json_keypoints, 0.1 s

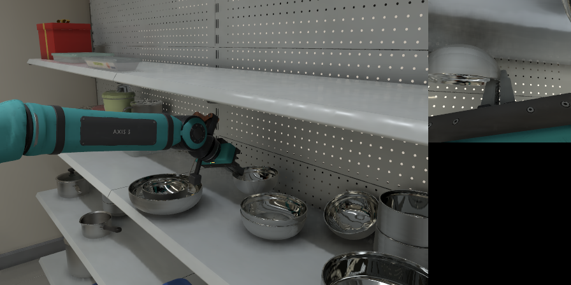R 668 75 83, 79 5 -61, -25 94 -24, 4. Camera 25 -695 430, 57 78 -26, 81 -59 0
{"arm": {"points": [573.2, 68.5, 157.0, 670.8, 63.5, 86.3, 664.8, 86.2, 80.6]}}

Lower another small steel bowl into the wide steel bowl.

{"arm": {"points": [569.1, 70.6, 158.9, 666.1, 68.0, 87.6, 661.1, 86.8, 82.9]}}
